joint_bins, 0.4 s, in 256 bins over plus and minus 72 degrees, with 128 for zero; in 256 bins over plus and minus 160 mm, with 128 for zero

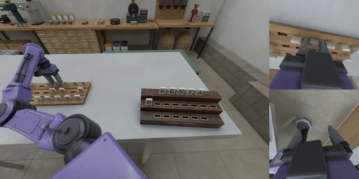R joints 167 51 29 62 7 -156 70, 431 -519 1386, 0 0 -100, -17 -99 0, 94. L joints 103 125 99 72 -53 -135 43, 91 783 1107, 0 0 -100, 74 -67 0, 42. Torso joints 840. Base. Head 45 46. Camera 107 57 1557, 49 49 -72, 71 -71 0

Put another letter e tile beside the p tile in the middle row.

128 128 128 128 128 128 128 255 128 128 128 128 128 128 128 29 128 128 128 128 128 128
